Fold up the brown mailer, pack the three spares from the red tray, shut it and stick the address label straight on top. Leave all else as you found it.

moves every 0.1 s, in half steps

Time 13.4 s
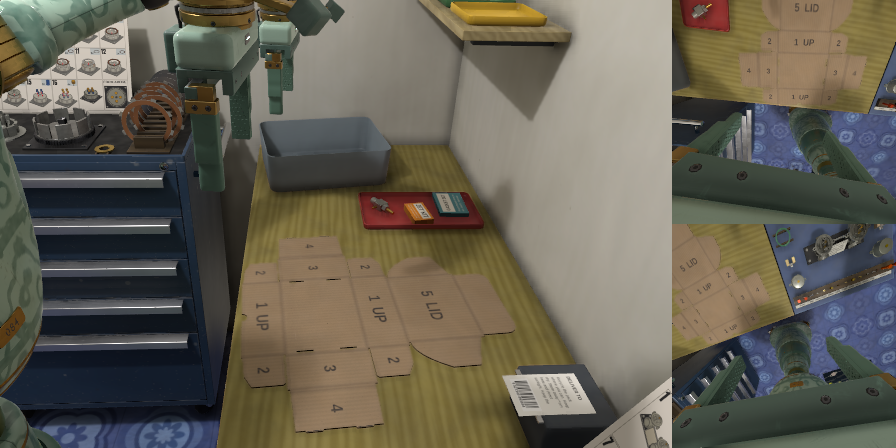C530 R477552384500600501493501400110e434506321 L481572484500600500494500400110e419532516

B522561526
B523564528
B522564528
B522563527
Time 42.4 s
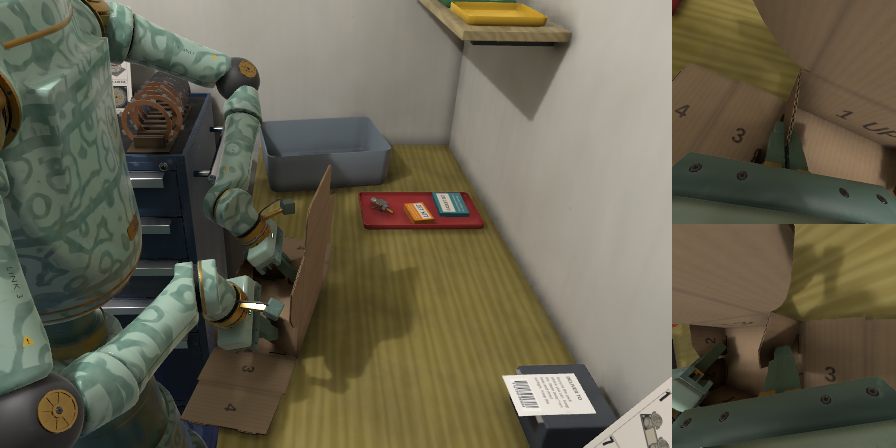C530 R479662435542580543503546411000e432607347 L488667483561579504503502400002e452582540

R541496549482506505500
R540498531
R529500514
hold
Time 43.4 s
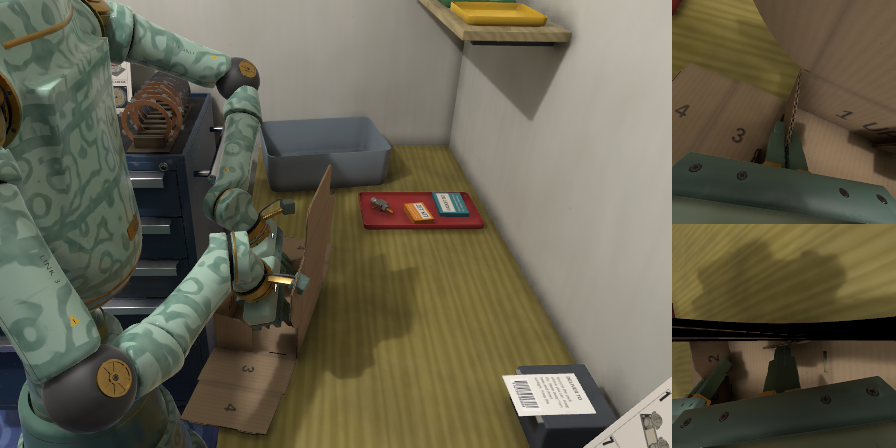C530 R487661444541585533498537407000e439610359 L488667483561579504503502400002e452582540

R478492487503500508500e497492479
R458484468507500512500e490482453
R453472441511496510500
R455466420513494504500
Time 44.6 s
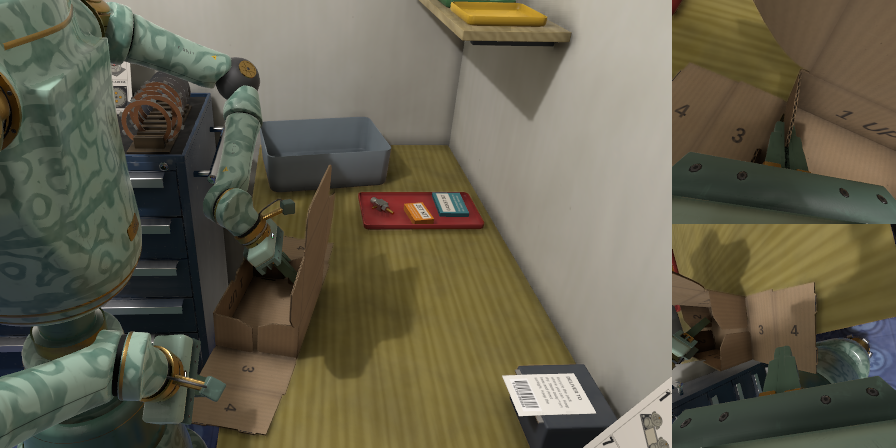C530 R459659401531579553499556417000e413576316 L488667483561579504503502400002e452582540

R449520426515494501500
R463516444511496501500
R479508470506500501500
hold
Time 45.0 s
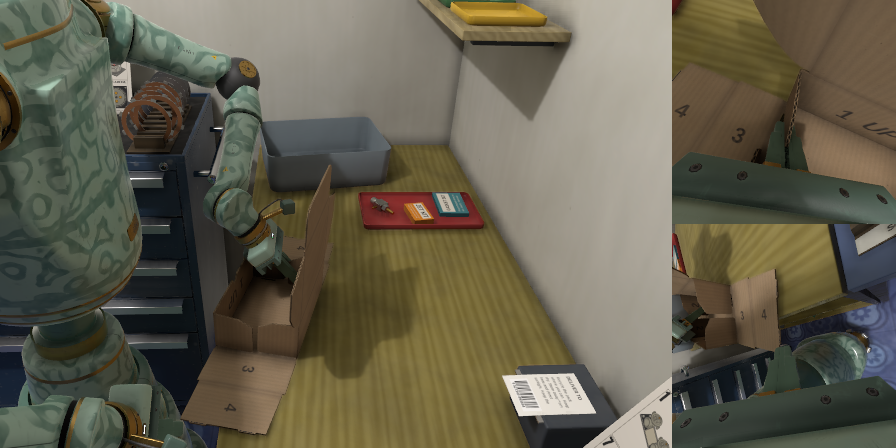C530 R449663386530573561502563423000e409567313 L488667483561579504503502400002e452582540

R500500500
hold
R502504501
R501520503499500497500
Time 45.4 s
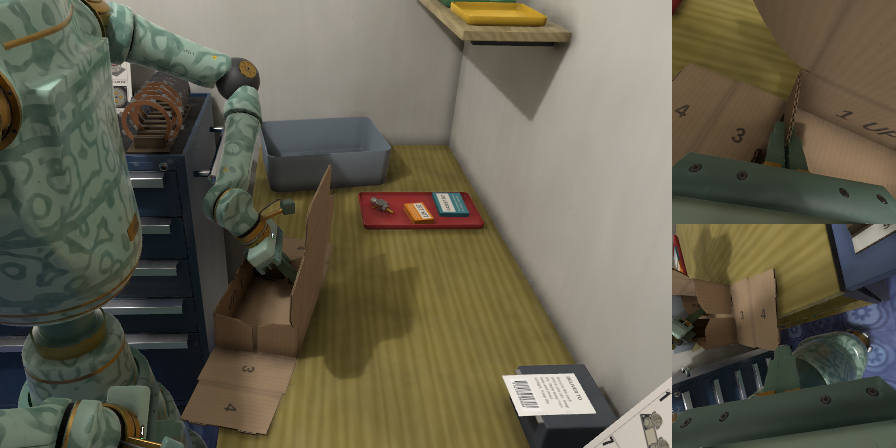C530 R449664386530573561502564423000e409568313 L488667483561579504503502400002e452582540

R500538504499500493500
R498556508498502490500
R502568514495504491500
R504568529496502494500
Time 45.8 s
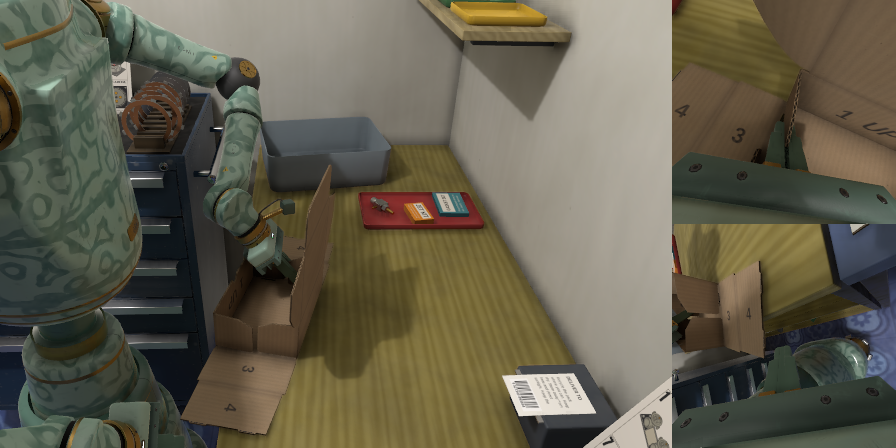C530 R448672388534572560504563422000e403579316 L488667483561579504503502400002e452582540

R507560544
R509550554
R509536554
R507494539501500503500
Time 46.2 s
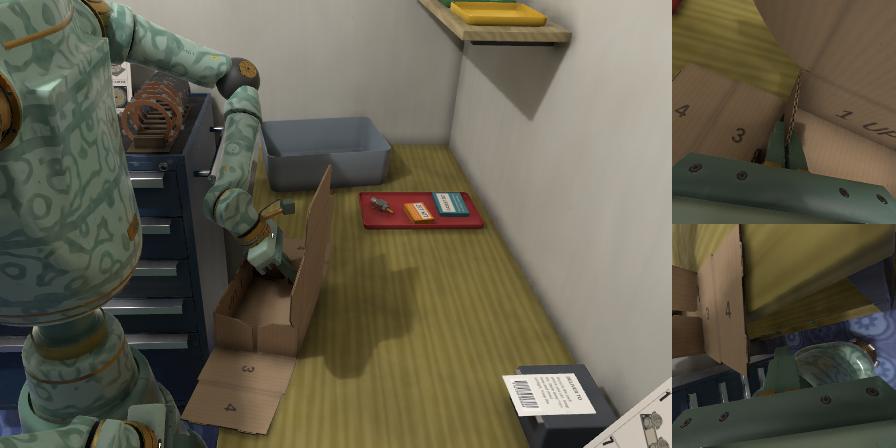C530 R450685398536572559505562422000e403593324 L488667483561579504503502400002e452582540

R505452522500500504500
R504428511500500504500e519454474
R502422510502500505500e522450473
R505422513502500505500
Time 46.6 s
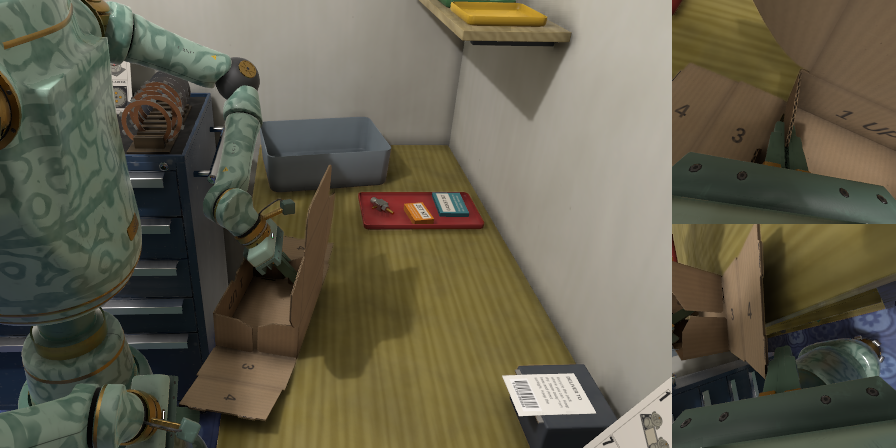C530 R451675401534573560504562422000e407586320 L488667483561579504503502400002e452582540

R506426519502500505500
R512428526501500503500
R521432530497502501510
R535440533490504502508
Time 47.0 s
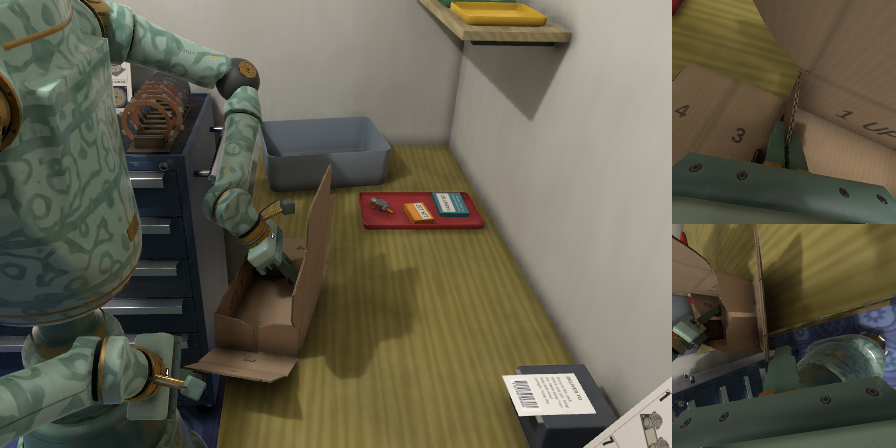C530 R452659406532574560502563422000e410580317 L488667483561579504504502400002e452582540

R547450532486504502535
R557460530479506503500
R559468529473508505540
R562474533473508505529
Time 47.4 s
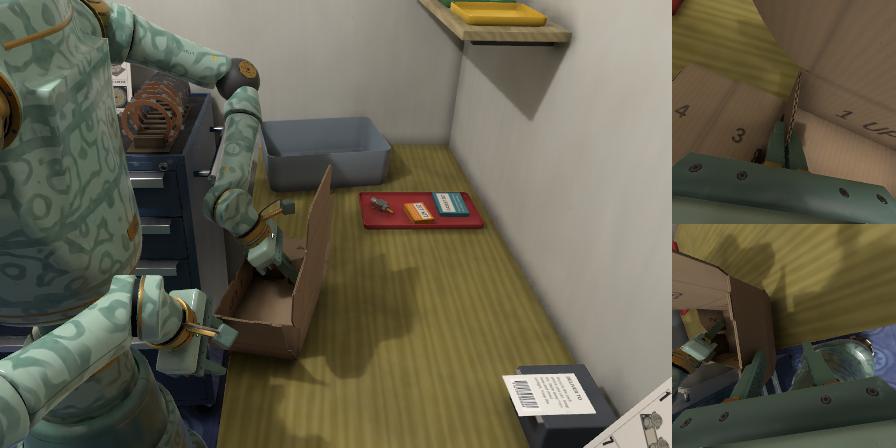C530 R463649412532583546496550414054e418586322 L488667483561579504504502400002e452582540

R563482540479506503526
R552494552
R541506562495502502500
R527520562
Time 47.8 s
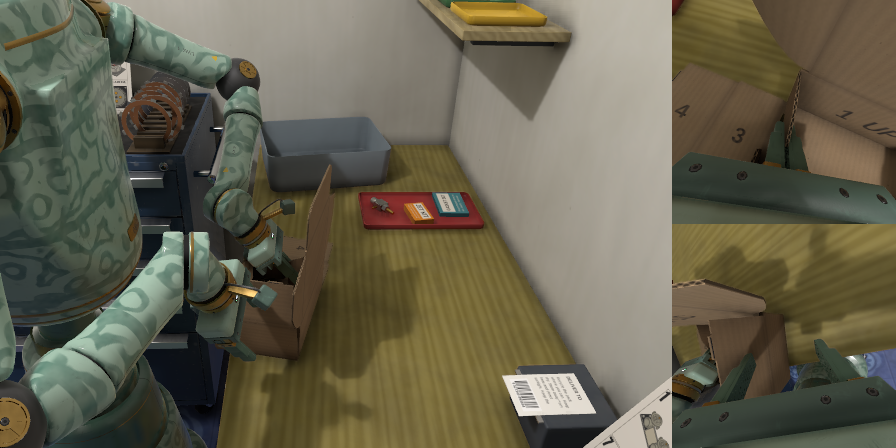C530 R474647423531587537493541409080e430598335 L488667483561579504504502400002e452582540

R517530557498500499492
R506534547494502499500e517534555
R500532540486506502481
R498526537478508505500
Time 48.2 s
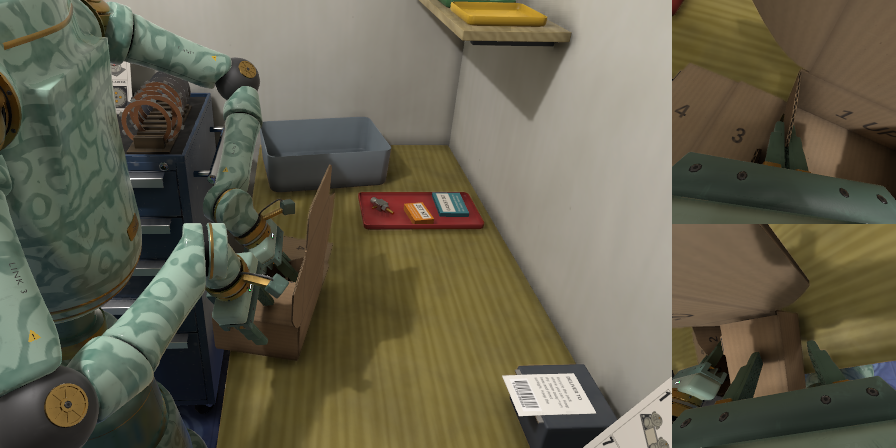C530 R476652433531589532492536407061e435605347 L488667483561579504504502400002e452582540

R496524531472508506493
R501524525469508505500
R505528516466508501495
R509530504467510495500
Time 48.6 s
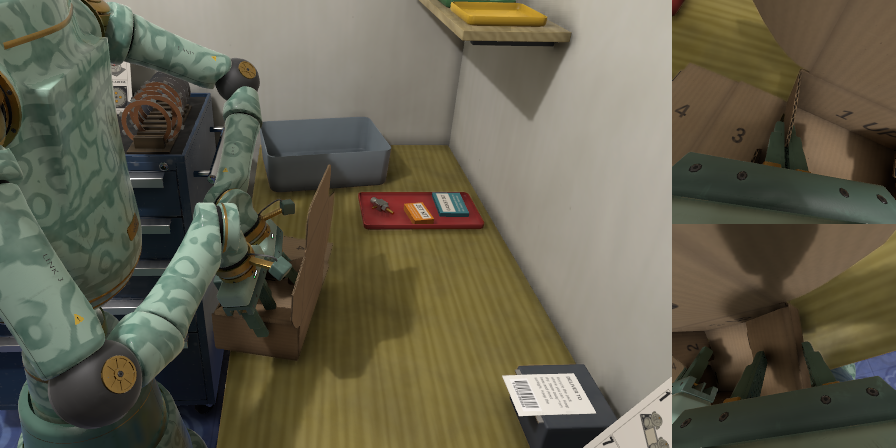C530 R476656438530594515486519403048e440611363 L488667483561579504504502400002e452582540

R512534495470510489496
R512538490476506486500
R513540491484504488500
R510534494492502489500e501502507
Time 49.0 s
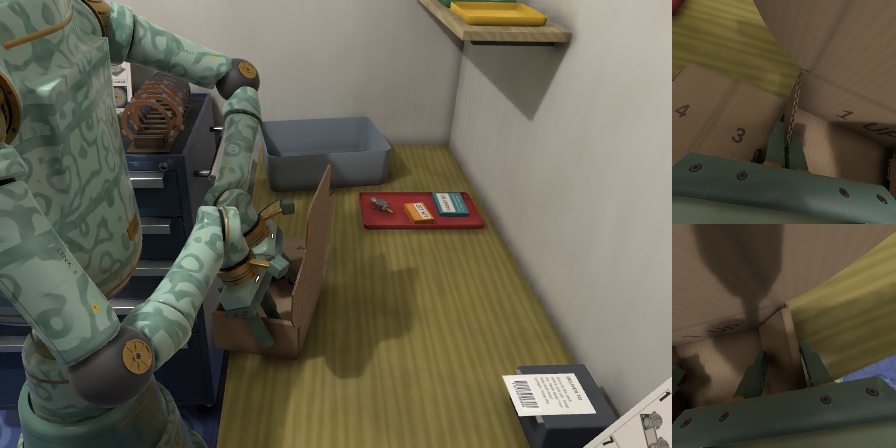C530 R479664437538592493481501402045e439614371 L488667483561579504504502400002e452582540

R509526495497500492475
R504516487498500495500
R499508488501500498490
R498504486500500500490
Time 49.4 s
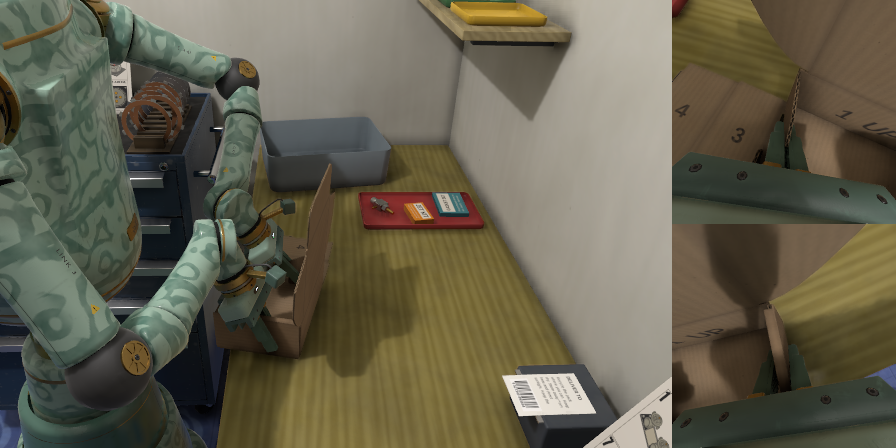C530 R479667434542590492481500402013e439614369 L488667484561579505505503400002e452582540

R499500488500502500494
R502498492500502500495
hold
hold
R504502497
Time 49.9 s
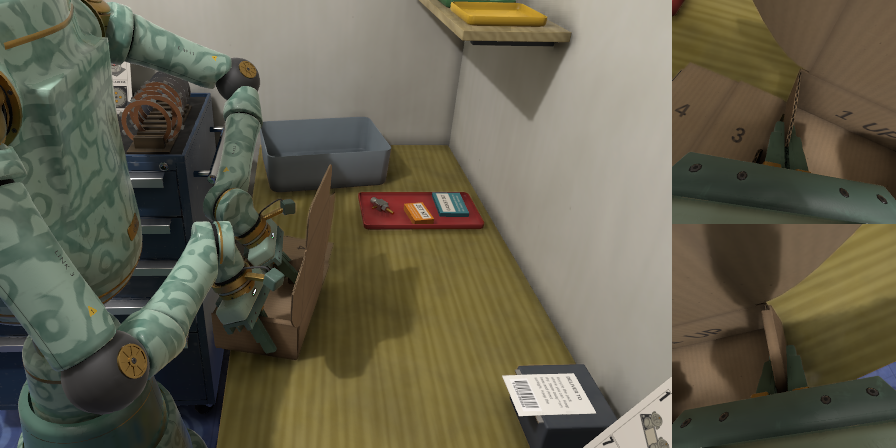C530 R479667434542590492481500402008e439614368 L488667483561579504504502400002e452582540

R504510497500500500508
R504518497
R504524497500500500508
R502526496 L500516500
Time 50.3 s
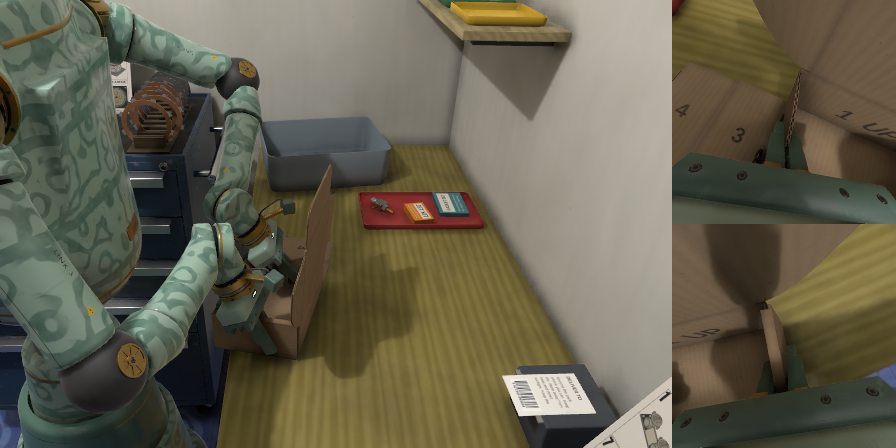C530 R479668433542590492481500402009e439614368 L488667483561579504504502400002e452582540

R502526496
R503524495500500500508
R504524495
R504524495
